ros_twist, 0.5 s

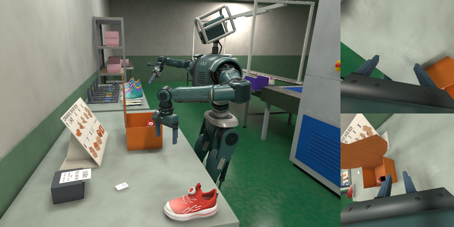R 399 -328 308, 53 35 -77, 0 -91 -41, 30. L 399 391 176, -3 -7 -100, 58 -81 4, 95. Base. Camera 563 1316 587, -18 -94 -30, -98 19 1

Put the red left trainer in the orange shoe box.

right_twist: {linear: {x: 0.000, y: 0.000, z: 0.000}, angular: {x: 0.00, y: 0.00, z: 0.00}}
right_gripper: {position: 0.030}
left_twist: {linear: {x: -0.026, y: 0.277, z: 0.003}, angular: {x: -0.10, y: -0.09, z: -0.60}}
left_gripper: {position: 0.095}
cmd_vel: {linear: {x: 0.000, y: 0.000}, angular: {z: 0.000}}
